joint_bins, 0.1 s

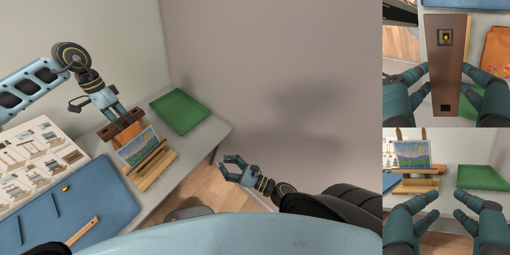R joints -53 -4 21 128 98 -61 -8, 297 -184 166, 71 67 -21, 68 -73 0, 22, tips 19 -19 131, 19 19 131, -19 19 131, -19 -19 131. L joints 88 49 -79 95 -78 100 88, 466 196 327, -17 -15 -97, 75 63 -23, 41, tips 19 28 130, 19 -30 131, -19 -30 131, -19 28 131. Torso joints 786. Base. Camera 125 -12 697, 58 -10 -81, -17 -99 0

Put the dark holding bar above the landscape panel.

128 128 128 128 128 128 128 51 128 128 128 128 128 128 128 128 128 128 128 128 126 128 127 129 127 126 128 61 128 128 128 128 128 128 128 128 128 128 128 128 128 128 128 128
